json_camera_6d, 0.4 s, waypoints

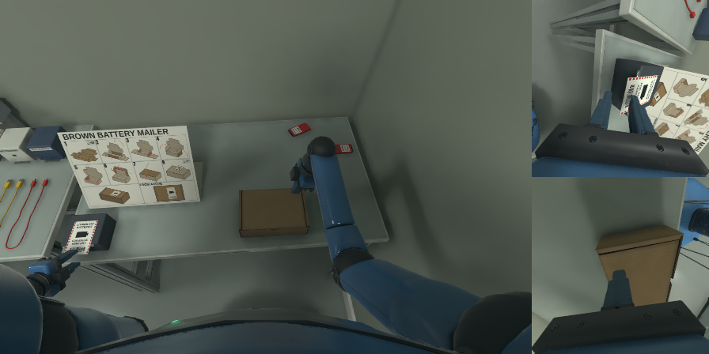R 104 45 889, -22 53 82, 5 84 -54, 0. L -603 256 801, -5 -19 98, -5 -98 -19, 32. Base. Head 0 57. Camera 896, 0 -54 -84
{"right": {"position": [0.104, 0.045, 0.889], "rotation": [0.973, 0.076, 0.217, 0.054, 0.842, -0.537], "gripper": 0.000}, "left": {"position": [-0.603, 0.256, 0.801], "rotation": [-0.998, 0.054, -0.040, -0.045, -0.981, -0.191], "gripper": 0.032}, "base": [0.000, 0.000, 0.000], "head": [0.002, 1.000]}

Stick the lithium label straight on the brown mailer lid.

{"right": {"position": [0.104, 0.045, 0.888], "rotation": [0.973, 0.076, 0.216, 0.054, 0.842, -0.537], "gripper": 0.000}, "left": {"position": [-0.605, 0.233, 0.818], "rotation": [-0.998, 0.055, -0.039, -0.046, -0.981, -0.190], "gripper": 0.031}, "base": [0.000, 0.000, 0.001], "head": [0.003, 1.000]}
